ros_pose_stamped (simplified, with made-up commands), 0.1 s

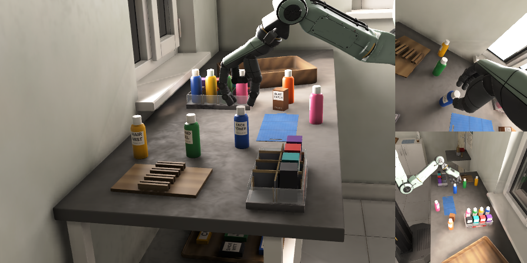R 513 103 133, 0 0 -100, 95 -32 0, 34, tips 19 30 149, 31 82 150, 8 83 150, -13 49 79. Base. Camera 393 1310 482, 18 -92 -34, -98 -17 -6
pose: {position: {x: 0.5126, y: 0.1026, z: 0.1333}, orientation: {x: 0.813, y: 0.583, z: -0.001, w: 0.001}}
gripper: {position: 0.0338}
thumb: {thumb_x: 0.0193, thumb_y: 0.0297, thumb_z: 0.1488}
index: {index_x: 0.0307, index_y: 0.0819, index_z: 0.1503}
middle: {middle_x: 0.0085, middle_y: 0.0832, middle_z: 0.1500}
ring: {ring_x: -0.0133, ring_y: 0.0485, ring_z: 0.0794}
base: {forward: 0.0000, left: 0.0000, turn_left: 0.000}

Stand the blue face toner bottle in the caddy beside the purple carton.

pose: {position: {x: 0.5125, y: 0.1023, z: 0.1193}, orientation: {x: 0.811, y: 0.585, z: 0.002, w: 0.002}}
gripper: {position: 0.0292}
thumb: {thumb_x: 0.0193, thumb_y: 0.0319, thumb_z: 0.1483}
index: {index_x: 0.0306, index_y: 0.0802, index_z: 0.1498}
middle: {middle_x: 0.0085, middle_y: 0.0809, middle_z: 0.1495}
ring: {ring_x: -0.0133, ring_y: 0.0486, ring_z: 0.0794}
